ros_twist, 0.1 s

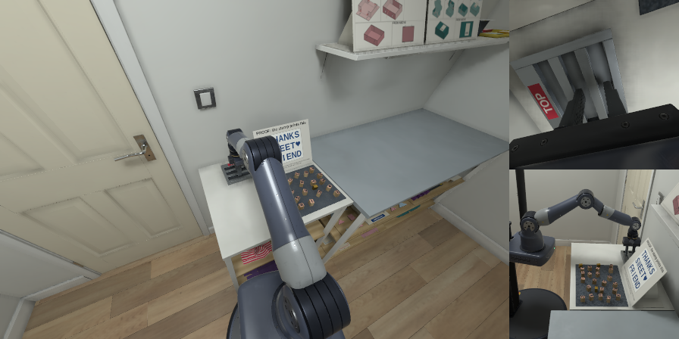R 685 125 39, 1 0 -100, -97 -24 -1, 31. Base. Camera 23 141 702, 70 -11 -70, -16 -99 0

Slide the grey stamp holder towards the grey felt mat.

twist: {linear: {x: 0.004, y: -0.003, z: -0.036}, angular: {x: 0.00, y: 0.00, z: 0.00}}
gripper: {position: 0.031}
cmd_vel: {linear: {x: 0.000, y: 0.000}, angular: {z: 0.00}}
